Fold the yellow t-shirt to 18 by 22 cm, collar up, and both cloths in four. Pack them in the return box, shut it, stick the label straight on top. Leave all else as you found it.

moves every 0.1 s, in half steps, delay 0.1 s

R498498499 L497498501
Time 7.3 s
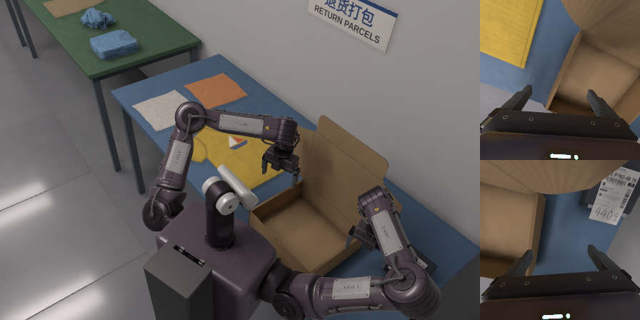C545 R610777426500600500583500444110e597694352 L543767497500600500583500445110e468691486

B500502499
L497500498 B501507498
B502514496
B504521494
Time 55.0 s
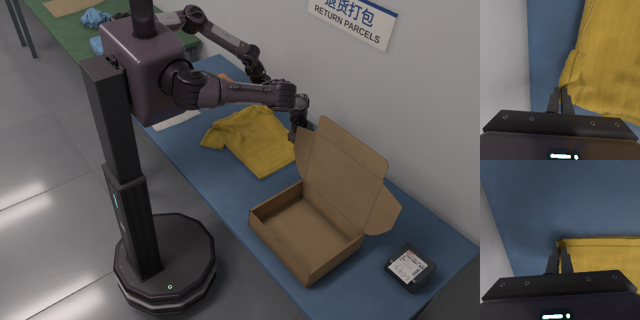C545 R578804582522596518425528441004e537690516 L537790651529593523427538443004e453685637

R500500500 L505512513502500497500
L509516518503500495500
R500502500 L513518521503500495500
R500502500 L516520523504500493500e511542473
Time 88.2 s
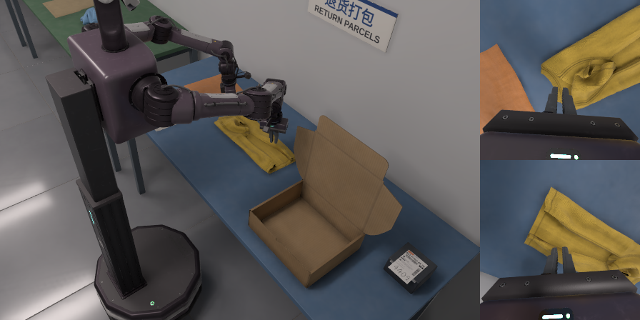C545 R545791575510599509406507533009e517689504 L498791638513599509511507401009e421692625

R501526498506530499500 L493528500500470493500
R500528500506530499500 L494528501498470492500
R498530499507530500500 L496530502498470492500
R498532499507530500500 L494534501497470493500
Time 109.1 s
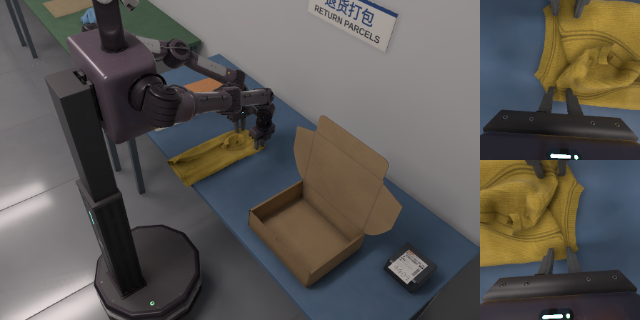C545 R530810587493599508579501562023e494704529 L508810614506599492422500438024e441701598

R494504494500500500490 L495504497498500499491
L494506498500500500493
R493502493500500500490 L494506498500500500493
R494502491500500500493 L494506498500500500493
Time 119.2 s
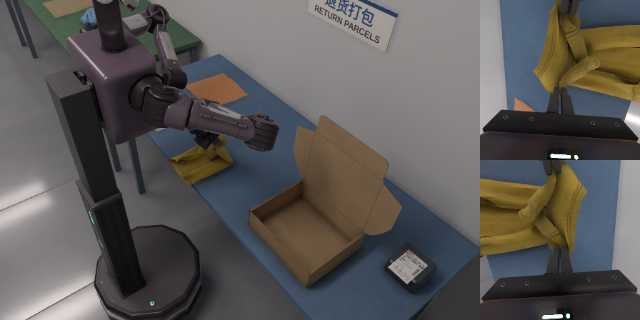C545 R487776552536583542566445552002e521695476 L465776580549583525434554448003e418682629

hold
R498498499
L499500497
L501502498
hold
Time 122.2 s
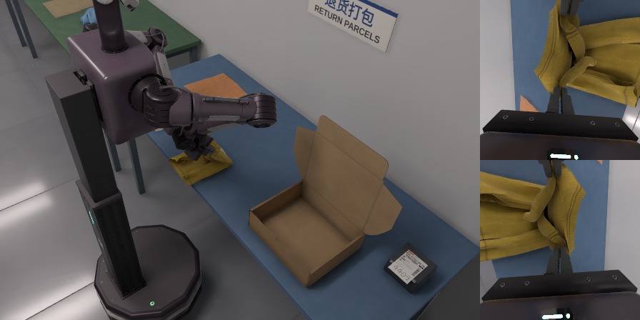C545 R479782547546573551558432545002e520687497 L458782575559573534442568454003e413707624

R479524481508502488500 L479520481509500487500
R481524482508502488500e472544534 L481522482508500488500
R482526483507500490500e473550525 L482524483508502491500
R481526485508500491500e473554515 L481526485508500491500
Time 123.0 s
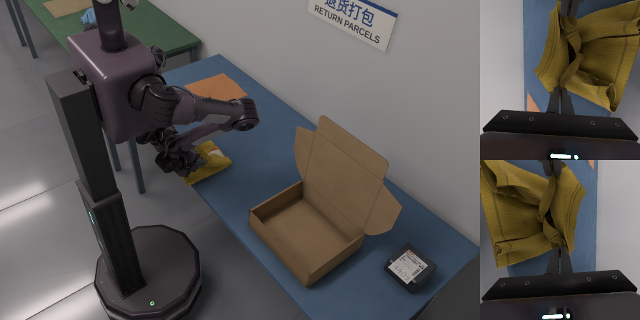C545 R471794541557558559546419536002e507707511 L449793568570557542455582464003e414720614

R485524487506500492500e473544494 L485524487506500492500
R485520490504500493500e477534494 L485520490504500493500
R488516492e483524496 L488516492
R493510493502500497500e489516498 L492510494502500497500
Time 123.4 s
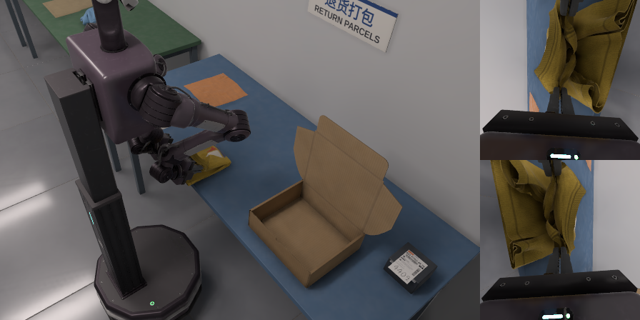C545 R468799538560551561540414532002e501717509 L446799566574551545460586468003e415725608

R495504497e496508499
Re499502502
R498500499
L498500499
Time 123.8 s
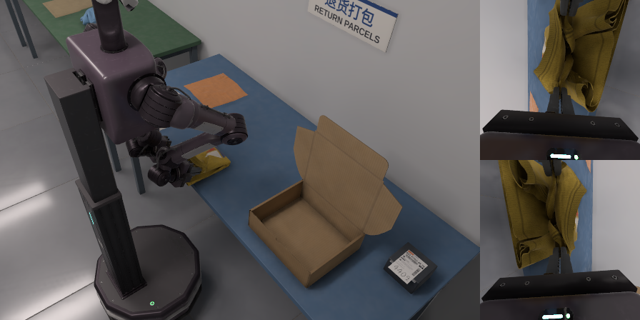C545 R467801537561550562539413531002e500719509 L445800565574550545461587469003e415726606

hold
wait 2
R501498498
hold
hold
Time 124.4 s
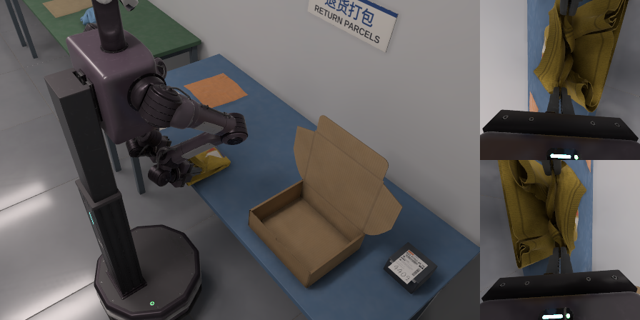C545 R467801537561550562539413531002e500719509 L445801565574550545461587469003e415726606

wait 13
R503502502 L503502502
R507504507 L510504507
R509506508 L512504508
R510506507e501498503 L510504507
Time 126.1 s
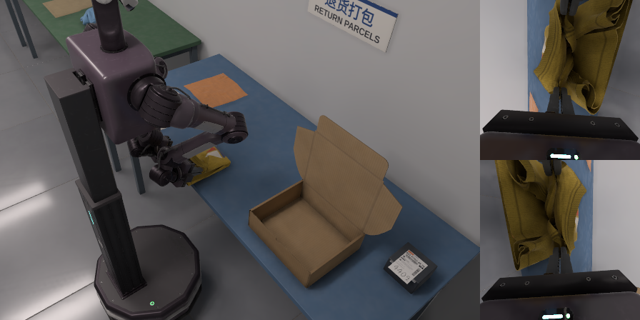C545 R469801538561550562539413531002e500719510 L447801566574550545461587469003e416726606

R505502503 L505502503
hold
hold
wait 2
R500500500502500501519 L500500500500500500519
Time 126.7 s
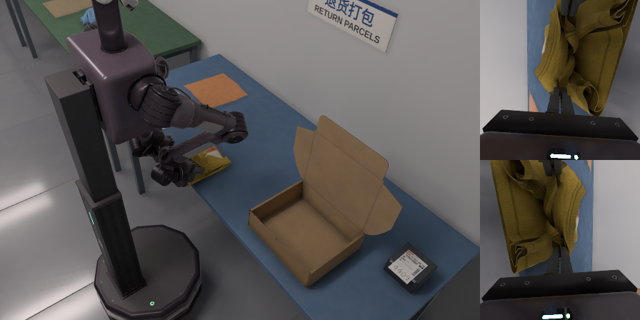C545 R470802539561550562539413531002e500719510 L448802567574550545461587469003e418725606

hold
R498498499
hold
hold
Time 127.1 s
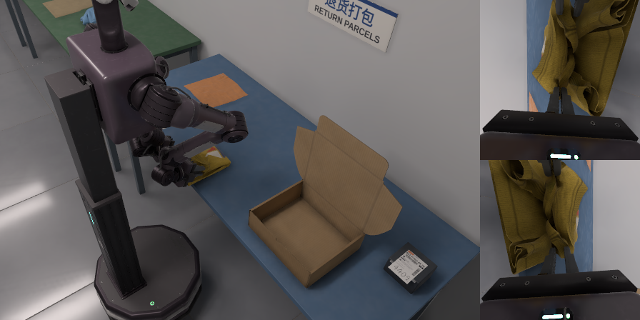C545 R470802539561550562540413531022e500718510 L448802567574550545461587469003e418725606

hold
hold
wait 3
R495496497 L493496496
R488492489499502502500 L485492490499500502500
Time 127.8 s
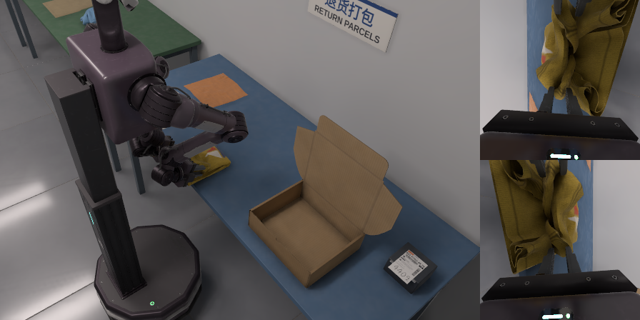C545 R470802539561550562540413531021e500718510 L448802567574550545461587469022e418725606

R477486480498502503500 L475486483498498503500
R472480474497500505500 L470480477497498505500
R475476473493500507500 L469476482494500508500
R485468480489500512500 L477470492489500512500
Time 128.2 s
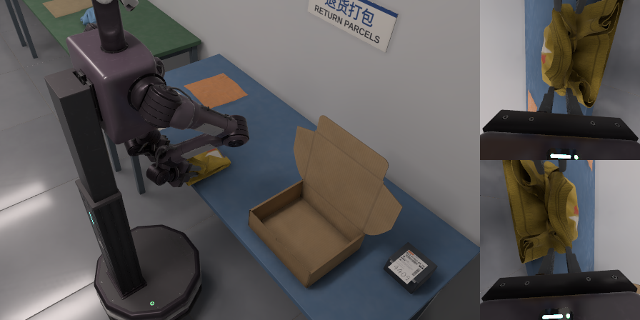C545 R465798534559553560543416533021e501720507 L442799563572554544458584467022e413727608

R498464484486500517500 L483464503485500519500
R505460486483500522500 L484458509483500522500
R507456483482500524500 L482456512483500522500
R506454480482500524500e548446443 L481454514483500522500
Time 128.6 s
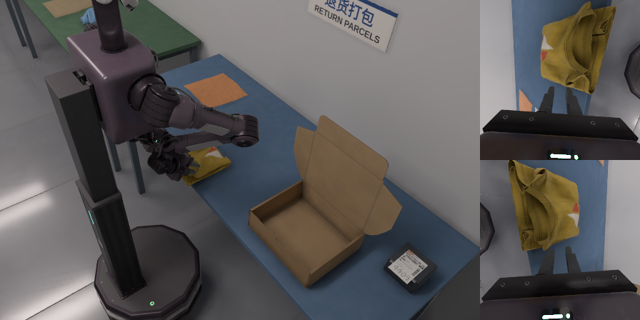C545 R465790531551568553554427542021e509713500 L439790564563568537446573457022e406722617

R502458482484500520500e536456435 L481454511482500524500
R501472488491500513500e521472454 L486464507485500519500
R501488496497500505500 L491482503492500509500
L497494501
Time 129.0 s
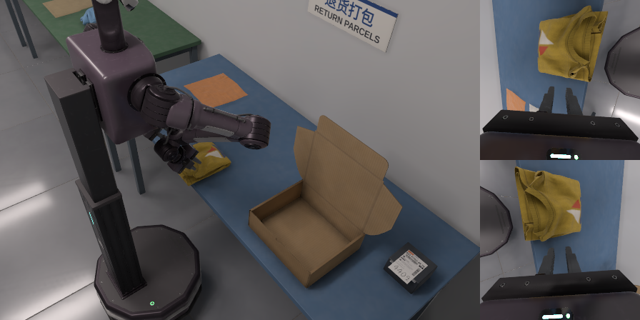C545 R466783528541579546563439549021e517704487 L435782566551581528436558449022e392715627

hold
hold
hold
hold
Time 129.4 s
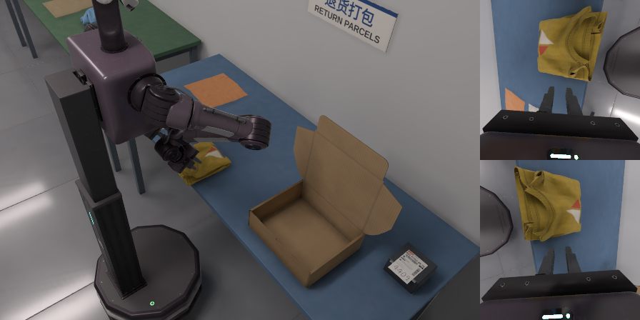C545 R466783528541579545563440549021e517703486 L435782567551581528436557449022e390715628

hold
R508496506499500502509 L507496507499500502508
R520494513 L518494517
R533490522496500502500 L530492527501500503500
R543486529495500504500 L539490539499500504500
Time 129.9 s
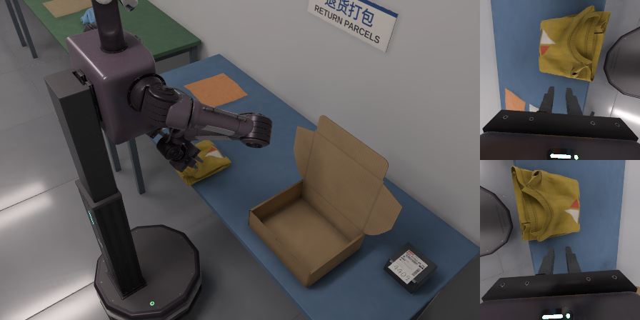C545 R468782529540580545563440549021e518700487 L437781568550582527436557449022e390713629

R552482537494500506500e518422520 L546486546497500505500e497462519
R559482542492500504500e514406526 L553484550498500506500e500464517
R562484544492502504500e511412505 L555486551498498506500e504464515
R559486545494502506500e509446470 L555486551497498505500e505460513
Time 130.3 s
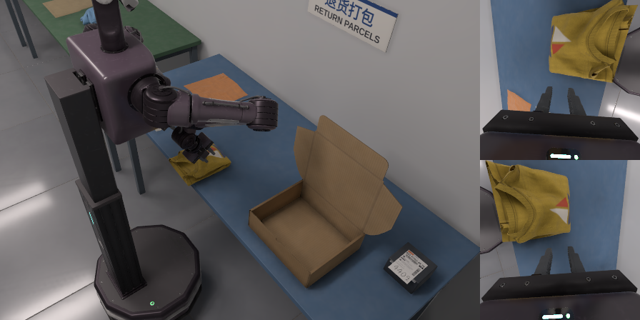C545 R480779538537583541565445552030e522684489 L448779578547584526433553448030e388707633

R557488544492500509500e508484450 L554488549494498508500e507468512
R556488542488500511500e504492462 L552490547494500513500e514474507
R556490542483500515500e502482489 L552492547490500518500e524474504
R555492544479502520500e502476511 L551492549487500523500
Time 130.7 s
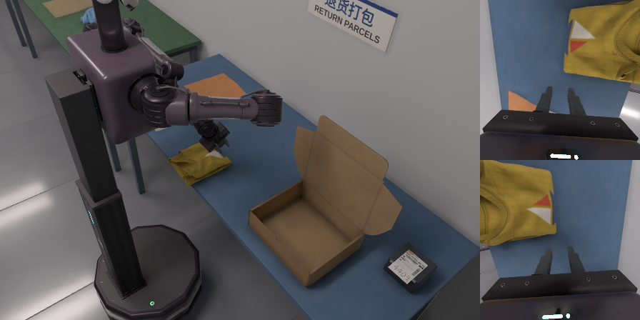C545 R493776548532588534569453555030e523677482 L460776590540588524430546445030e390700636

R552494545478502522500e500480524 L549494550485498526500
R550494544478500522500e496486534 L547494549484498528500e552462499
R550492544478500522500e494490544 L546494546485500526500e561448495
R549492542479502520500e490494554 L546492543486500524500e566446489
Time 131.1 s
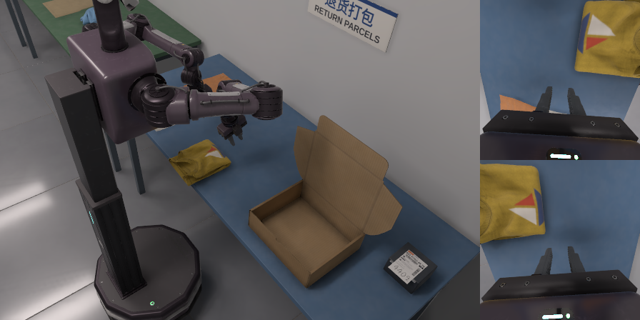C545 R506775558518597519575474561030e523673486 L472775601522597513424526441030e399693636

R542494538480502518500 L540492537484498523500e564452483
R535496533484500516500 L535492533487498520500e563458478
R525498524488500511500 L525496527491500513500e553470478
R516498516493500507500 L517496518496500509500e537482481
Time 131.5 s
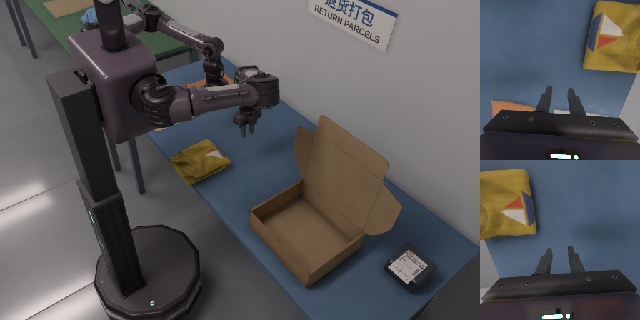C545 R516774567504600504578495563030e521672498 L482774611504600503422505438030e413682632

R506496506497500505500
L500498500499500502500
hold
hold
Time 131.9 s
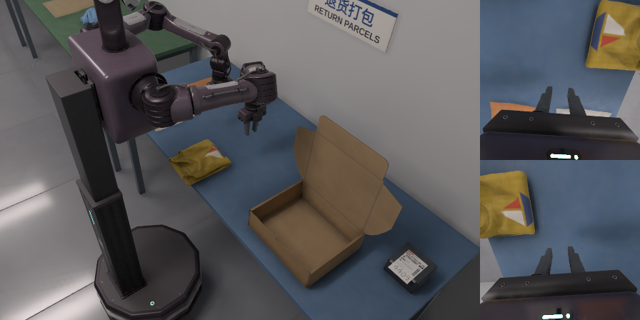C545 R519774569499600500578501563030e519672502 L484774613500600500421500438030e417679630

hold
B500505500
B499512500
B498521500
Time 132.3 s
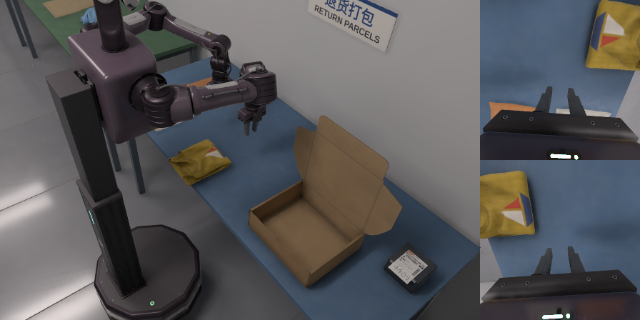C545 R518774570499600500578500563030e519672503 L484774614499600500421500438030e417680631

B497530500
R492496504499500497500 B496538500
R495498504 B496544500
B496550500
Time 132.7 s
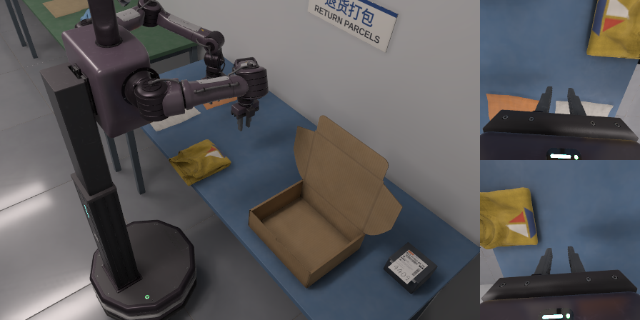C545 R510774579500600501578500562030e510672512 L475774623499600500421500438030e408680640

B495554500
B494557500
B494560500
B495562499
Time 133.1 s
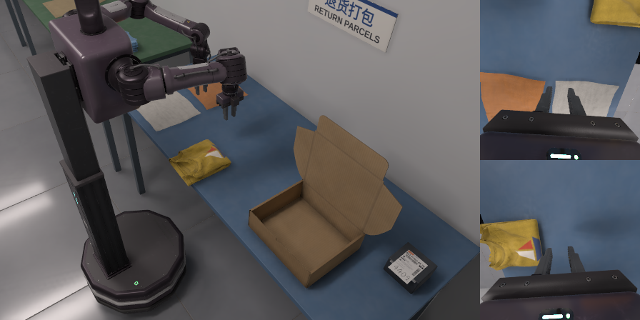C545 R493774596500600500578500562030e494672529 L459774640500600500421500438030e392680657

B495561499
B494560500
B494557500
B495554500
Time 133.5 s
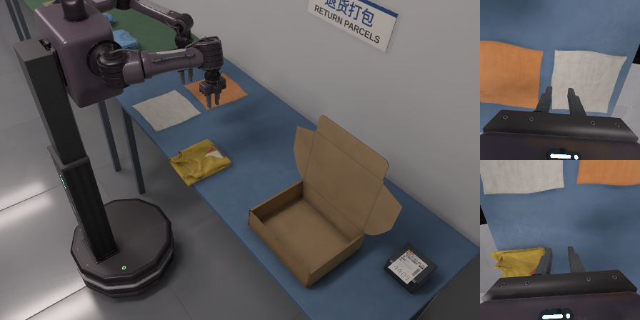C545 R474774617500600500578500562030e475672549 L440774660500600500421500438030e373680677

B496549500
B496542500
B497535500
B498529500
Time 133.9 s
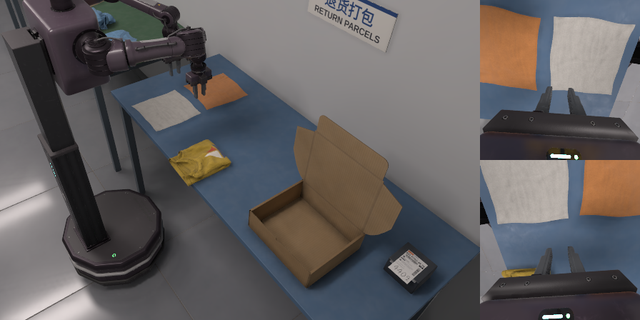C545 R459774633500600500578500562030e460672565 L424774677500600500421500438030e358680693

B498521500
B498512500
hold
hold
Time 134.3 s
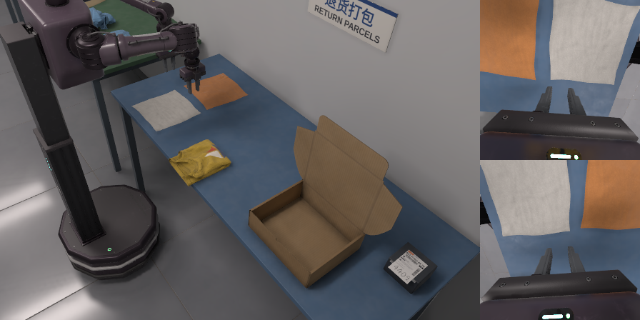C545 R452774640500600500578500562030e453672572 L418774684500600500421500438030e351680700

hold
hold
hold
hold
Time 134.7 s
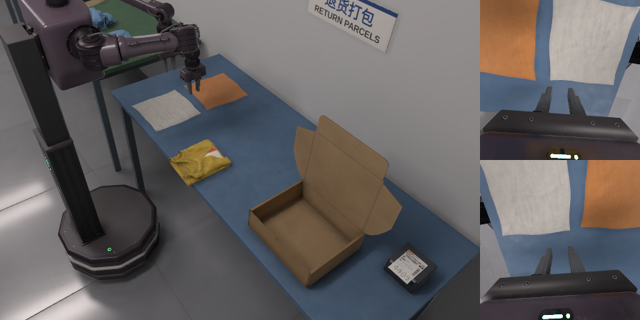C545 R453774639500600500578500562030e453672572 L418774683500600500421500438030e351680700

L496498499
hold
hold
R499508502 L500508500
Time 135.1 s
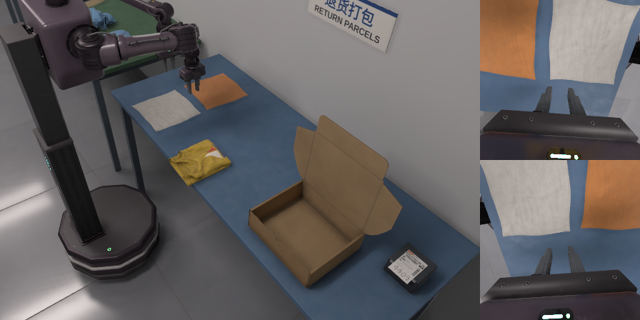C545 R452774640500600500578500562030e453672572 L418774684500600500421500438030e351680700

R498518506 L499520502
R496532509 L499532504
R495542514 L500542507
R496552517 L501552506
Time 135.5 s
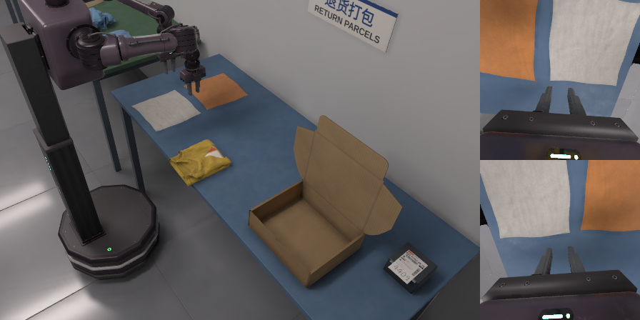C545 R452778641500600500578500562030e452675575 L418778684500600500421500438030e351682700

R496556517 L503556507
R497560512 L501560506
R496560509 L498560503
R494560508 L499560502501498498500
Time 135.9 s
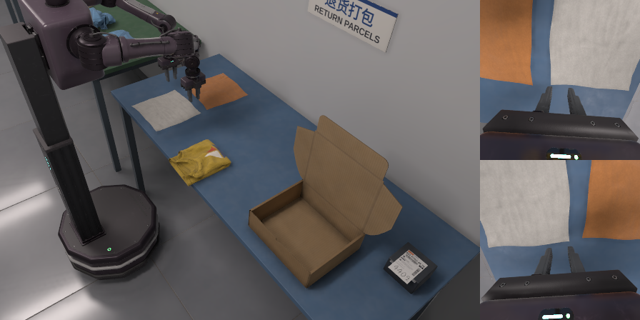C545 R452791645500600500578500562030e449683581 L419791686499600500421499438030e354688697

R496560507 L498558503
R495554504 L497554501
R496546502 L498546499
R497534501e480522523 L497532498
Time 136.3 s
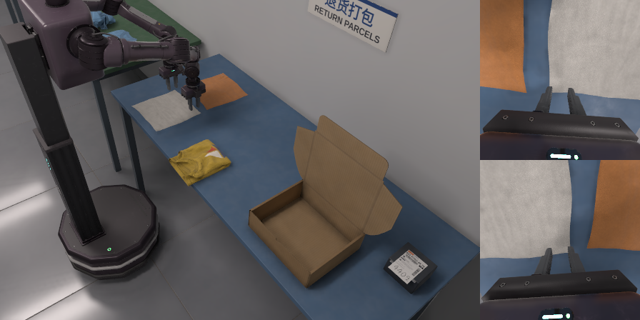C545 R451805647500600500578500562030e444692585 L419805687500600500422500438030e356696694

R497522498 L497520498
R498508499 L497510498
R497502498 L498502499
hold
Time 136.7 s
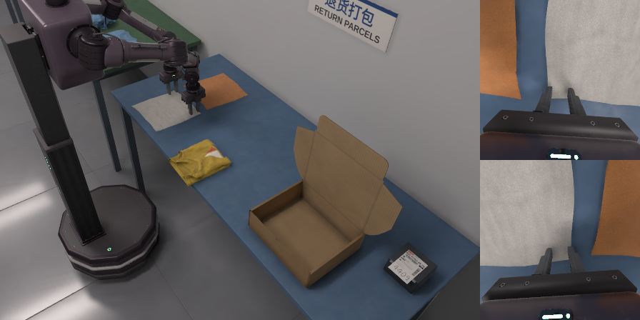C545 R451810647500600500578500562030e442695588 L419810687500600500422500438030e357699692

hold
R498498499
R498500499 L498500499
R497502498 L498504499
R498502496 L498506496
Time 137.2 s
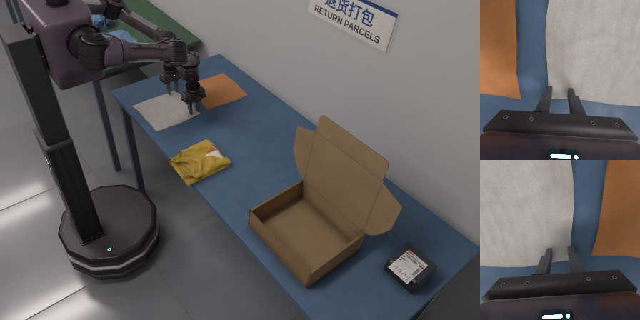C545 R451811647500600500578500562030e442695588 L419810687500600500422500438030e357699691

R499500497 L498504496
R499502497 L497504498
L497506498
R499504497
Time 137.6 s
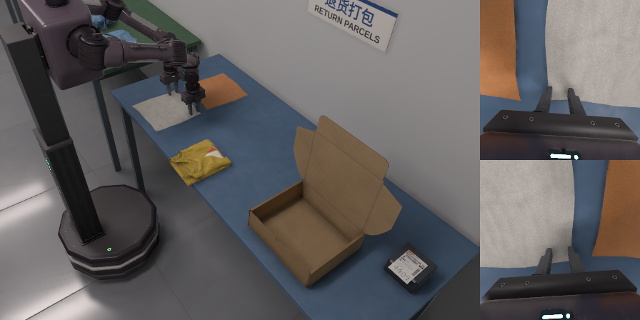C545 R451811647500600500578500562030e441696588 L419811687500600500422500438030e357700691

hold
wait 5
R499506497500500500490 L497506498500500500490
R499504497500500500490 L497506498500500500490
R499504497500500500490 L497504498500500500490
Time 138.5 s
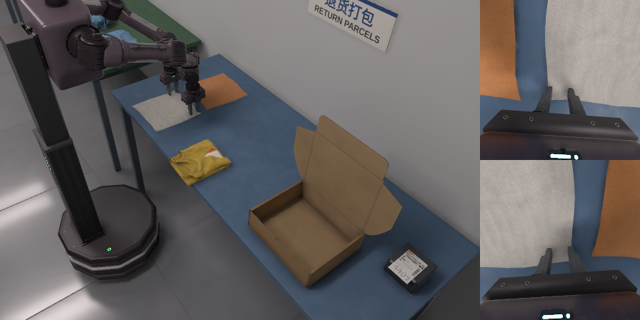C545 R451811647500600500578500562030e441696588 L419811687500600500422500438030e357700691

R499504497500502500490
R498504496500502500490 L497506498
R498504496500500500490 L497506501500500500490
R498504496500500500495 L496506499500500500490
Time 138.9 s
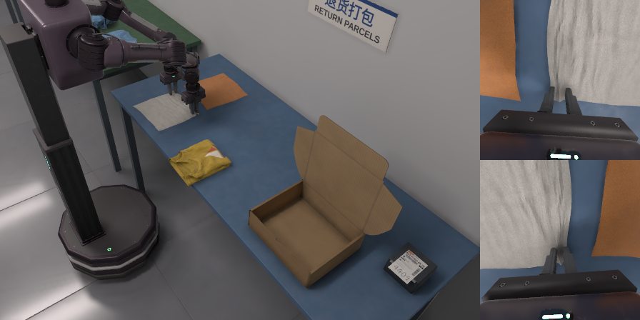C545 R451811647500600500579500562011e441696588 L419811687500600500422500438021e357700691

L496506499500500500490
R499504497500500500495 L497506501500500500491
L497506501500500500495
L496506499500500500495
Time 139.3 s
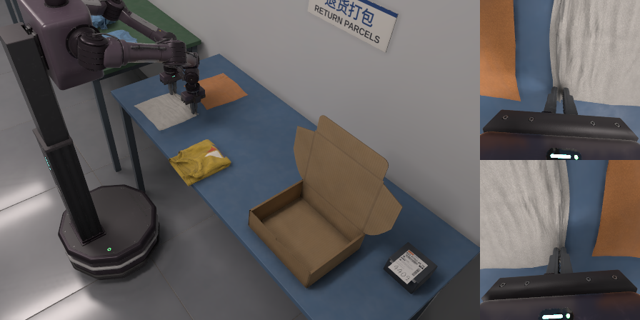C545 R451811647500600500579500562002e441696588 L419811687500600500421500438011e357700691

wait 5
R499502497
hold
L496508499
R499504497
L496506499
hold
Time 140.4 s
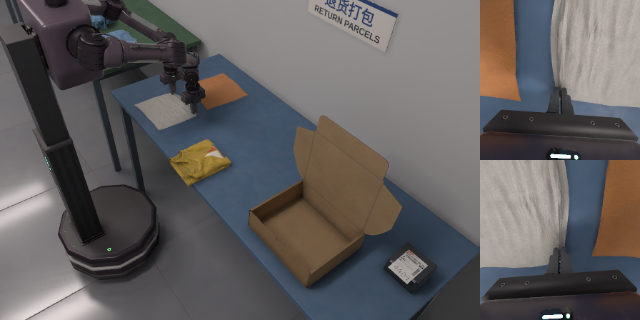C545 R451811647500600500579500562002e441696588 L419811687500600500421500438002e357700691

hold
hold
R499502497
hold
R499504497 L496508499
hold
L496506499
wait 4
L496508499
R499502497
L496506499
R499504497
hold
hold
hold
L496508499
hold
hold
L496506499
hold
hold
L496508499
hold
L496506499
hold
hold
hold
L496508499
hold
L496506499
hold
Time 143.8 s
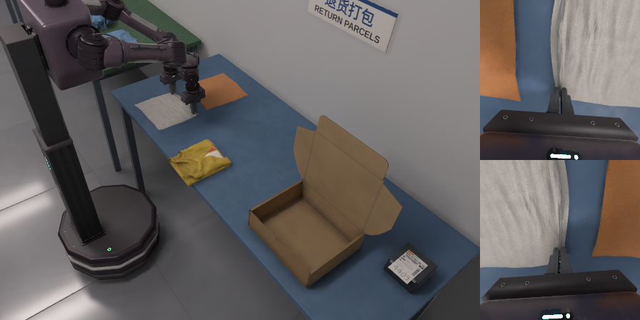C545 R451811647500600500579500562002e441696588 L419811687500600500421500438002e357700691

R499506497
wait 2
R498500496 L494500498501498498500
R496492495501500498500 L492494497502498497500
R493482493503500495500 L489484495503500495500
R490474491506500492500 L486472493506500494500
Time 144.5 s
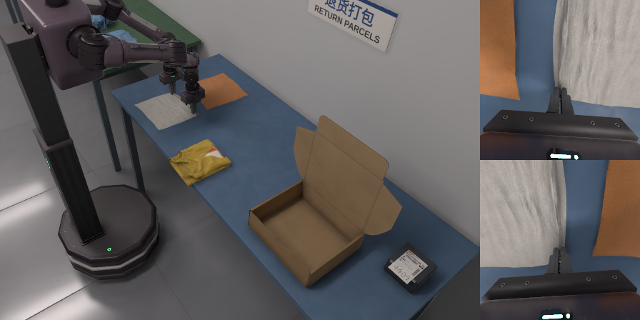C545 R450811647501600501579499562002e442695587 L418811687501600501422501438002e356700692

R486468485507500490500 L483466489508500491500
R485466483508500488500 L485466487511500488500
R484468484512500486500 L483468486512500486500
R482468483513500485500 L480468487512500486500
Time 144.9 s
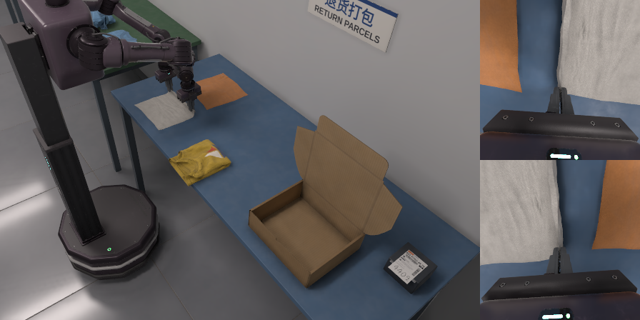C545 R448804645508600506578490562002e447690581 L416805685508599507422511438002e349696698

R481470482511500483500 L477470484513500485500
R479474481511500483500 L476474482513500485500
R476478479513500485500 L476478482511500483500
R476480479513500485500e507488486 L475480480513500485500
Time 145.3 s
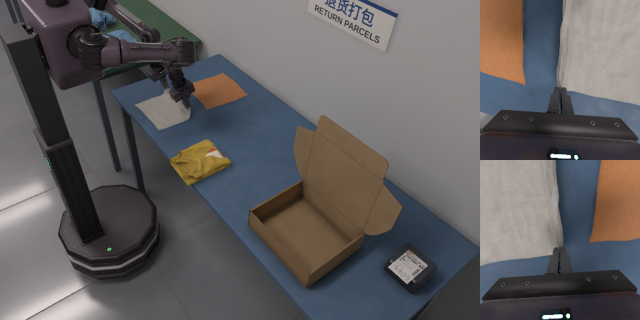C545 R443798641520597515576475560002e451687574 L411798681520597516424525440002e341693703

R474484478511500483500 L471484478513500485500
R472486477512500482500 L471486478514500483500e481498507
R472488477514500483500 L471488478514498483500e485500504
R472490477514500483500 L472490477514500483500e485502504
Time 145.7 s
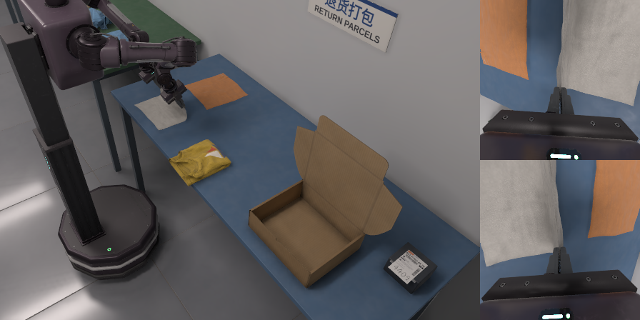C545 R438794637532591525572459557002e453685571 L405794677532591525429541443002e335693705

R471494475513500485500 L472496477513500485500
R471500475511500483500 L472500477513500485500
R474506478511500483500 L472506477513500485500
R474512478512500486500 L474510478512500486500
